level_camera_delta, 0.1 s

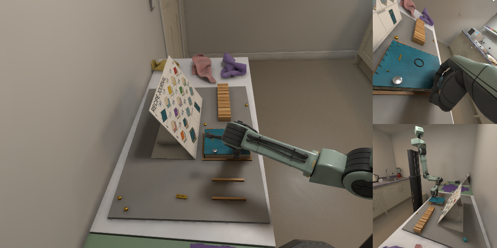R 155 771 663, 1 100 4, 52 -4 85, 2, tips 22 41 128, 26 71 130, 8 52 82, -13 49 73. Base. Camera 817, -6 67 74, 100 8 0

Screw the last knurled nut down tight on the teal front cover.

R500501498499539500498t504520490i502480488m500500497r500501498 B500500500
